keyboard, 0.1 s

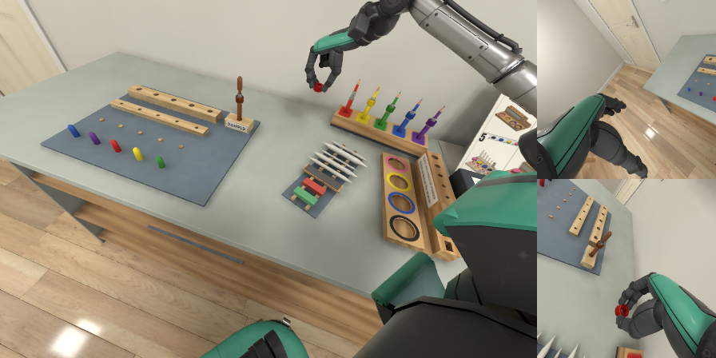R 158 236 536, 8 99 10, -76 -1 66, 15, tips 15 30 124, 24 61 125, 6 60 125, -10 43 56, -22 42 51. L -453 -75 98, 0 100 0, 76 0 -65, 96, tips 15 12 123, 21 -106 124, 4 -106 125, -13 -107 122, -28 -104 102. Base. Head -32 39. Camera 1215, 9 76 65, 99 -11 0

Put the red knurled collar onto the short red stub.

R> d20 r4 w14 q1 x15
